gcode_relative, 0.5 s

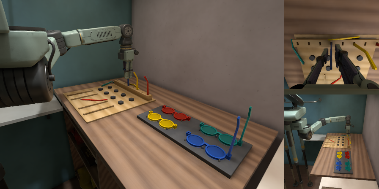R 742 295 907, 5 0 -100, -7 -100 0, 20. Base. Camera 207 -403 1135, 64 67 -37, 73 -68 3

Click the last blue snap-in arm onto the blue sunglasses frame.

G91 G1 X0.9 Y1.1 Z-4.6 A0.0 B0.0 C0.0 S0.0
